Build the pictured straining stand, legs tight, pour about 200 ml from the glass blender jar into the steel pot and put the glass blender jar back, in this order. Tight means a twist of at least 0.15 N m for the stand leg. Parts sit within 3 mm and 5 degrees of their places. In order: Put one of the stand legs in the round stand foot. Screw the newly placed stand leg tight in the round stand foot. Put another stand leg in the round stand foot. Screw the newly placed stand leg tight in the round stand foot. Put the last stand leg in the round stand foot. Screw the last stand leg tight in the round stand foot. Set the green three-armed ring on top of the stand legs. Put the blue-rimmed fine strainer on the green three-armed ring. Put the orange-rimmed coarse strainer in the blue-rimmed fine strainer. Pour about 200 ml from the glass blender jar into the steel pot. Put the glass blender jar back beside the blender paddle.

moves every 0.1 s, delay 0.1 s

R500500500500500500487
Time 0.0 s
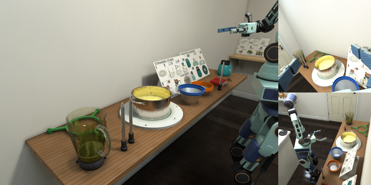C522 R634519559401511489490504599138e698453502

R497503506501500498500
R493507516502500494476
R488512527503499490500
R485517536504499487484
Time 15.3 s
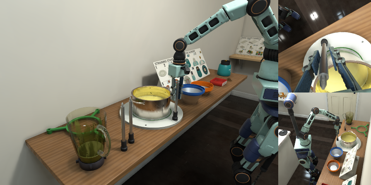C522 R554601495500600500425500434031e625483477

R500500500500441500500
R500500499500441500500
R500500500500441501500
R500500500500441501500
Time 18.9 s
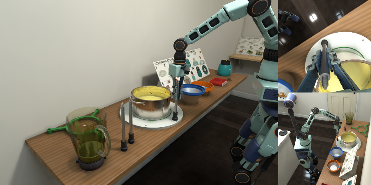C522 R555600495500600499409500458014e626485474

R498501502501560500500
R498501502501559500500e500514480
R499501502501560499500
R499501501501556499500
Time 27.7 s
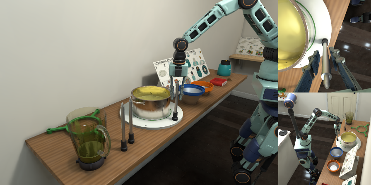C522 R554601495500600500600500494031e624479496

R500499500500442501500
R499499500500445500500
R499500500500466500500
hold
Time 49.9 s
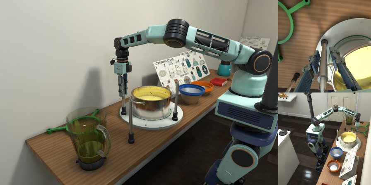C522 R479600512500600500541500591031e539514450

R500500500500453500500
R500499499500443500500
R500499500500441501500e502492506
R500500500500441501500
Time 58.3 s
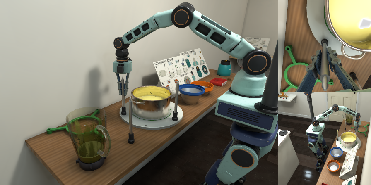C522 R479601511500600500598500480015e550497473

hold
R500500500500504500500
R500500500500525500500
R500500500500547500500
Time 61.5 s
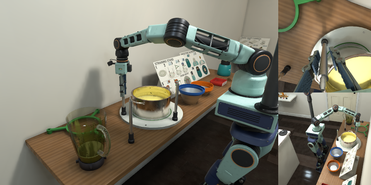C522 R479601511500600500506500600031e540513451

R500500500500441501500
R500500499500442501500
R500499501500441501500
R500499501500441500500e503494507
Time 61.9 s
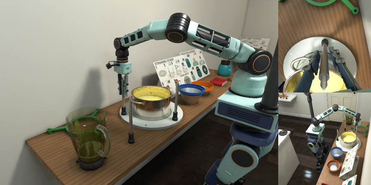C522 R479601511500600500425500567031e541509454

R499499500500441501500
R500500499500441501500
R500499500500441501500
R500500500501440501500
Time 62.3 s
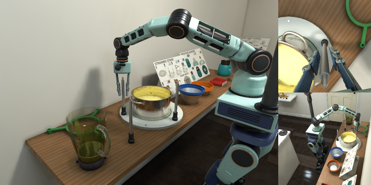C522 R479601511500600500401500484031e543505458

R500500500500441501500e504493508
R501500500500442500500
R500499500500441500500
R499499501500441501500
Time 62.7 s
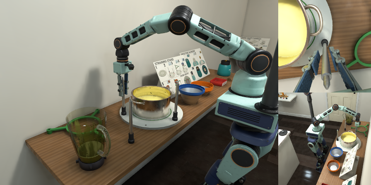C522 R479601511500600500452500412031e545502462

R500500500500441501500
R500500500500441501500e505494510
R500500500500441501500
R500500500500442501500
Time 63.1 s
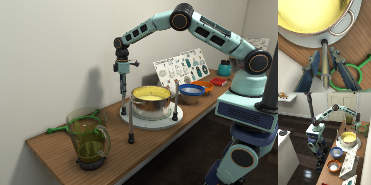C522 R479601511500600500539500408031e547499467

R500499501500442501500
R500499500500445501500
R500500500500466501500
R500500500e500500498
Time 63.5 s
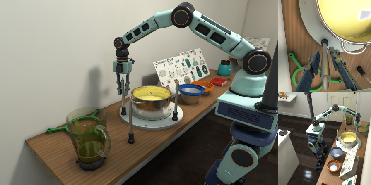C522 R479601511500600500595500470031e550497474

R500500500500499500500e499501496
hold
R500500500500500500470
R500500500
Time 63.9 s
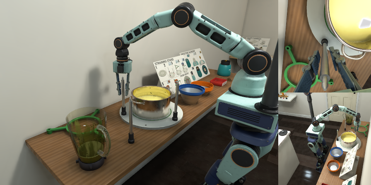C522 R479601511500600500598500480031e550497473

hold
hold
hold
hold
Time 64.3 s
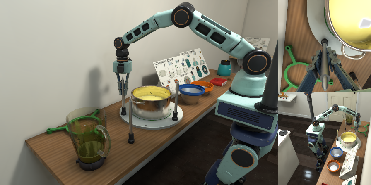C522 R479601511500600500598500481015e550497473

R500500500500505500500
R500500500500525499500
R500500500500547499500
R500500500500557499500
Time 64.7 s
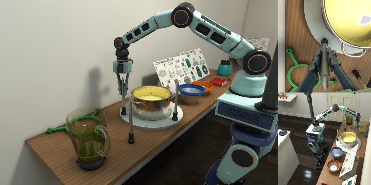C522 R479601511500600499594500465015e549497472

R500500500500559499500e493506485
R500500500500558498500
R499500500500559498500
R499500501500559499500
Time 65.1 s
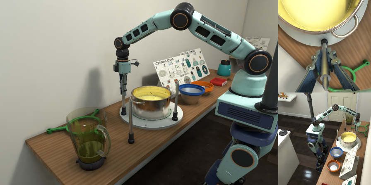C522 R479601511499600500532500405015e547498466

R499500501499559499500
R499501501499559499500e494510489
R499501501499559499500
R500501501500559499500
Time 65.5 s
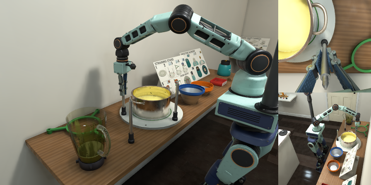C522 R479600511500600500446500416015e545501461

R500501502500559499500
R500501502500559499500e495511489
R500501502500559499500
R500501502501559499500
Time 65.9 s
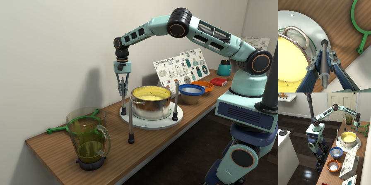C522 R479600511500600499401500490014e543505457

R501501502501559499500
R501501502500559499500e495512490
R501501502500559498500
R501501501501559498500
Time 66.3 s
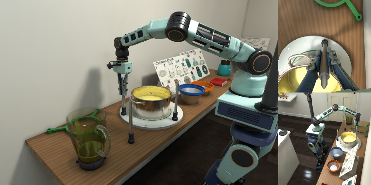C522 R479600511499600499430500571015e541509453

R501501501501560498500
R502501501500560499500e496511494
R502501501500555499500
R501502501500536499500
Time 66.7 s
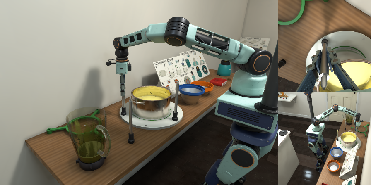C522 R479600511500600500511500599015e540513450

hold
hold
hold
R502501501500501500540
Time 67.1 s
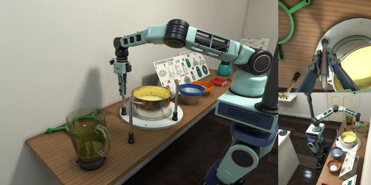C522 R479600511500600500541500591014e539515450

hold
hold
hold
hold
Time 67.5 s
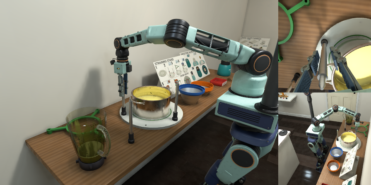C522 R479600512500600500542500591042e539515449

hold
hold
hold
R500494500
R500484500
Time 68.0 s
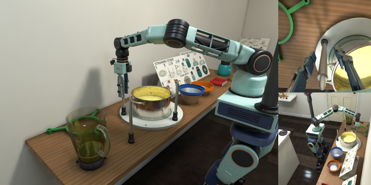C522 R479600512500600500542500591055e539515450

R499471500
R499459499
R500453500e506483503
R500451500e505485505
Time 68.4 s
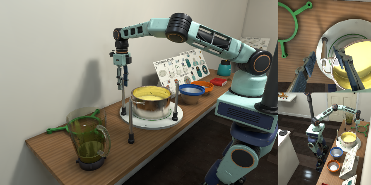C522 R479586511500600500542500591055e541509450

R500459500
R500469500500499499500
R500481500
R500493500
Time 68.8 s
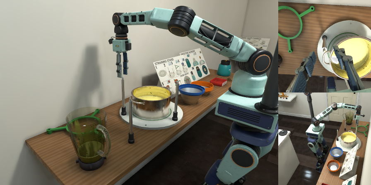C522 R479569511500600500541500591055e544503452

hold
hold
R502498489500495500500
R505495476500490500500
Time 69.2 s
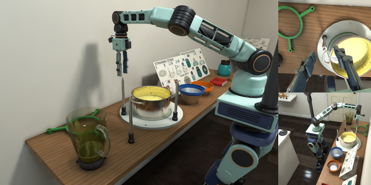C522 R479569511500600500541500591055e544503453

R507493462500484501500
R509494453500480500500
R510496449500478500500e517485460
R510499449500478500500e518487462
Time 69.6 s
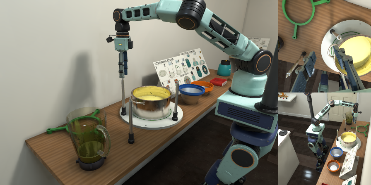C522 R482566493499600500516500599055e549495440

R510501448500478499500
R510501448500478499500
R510501448500478499500
R511501449500478500500
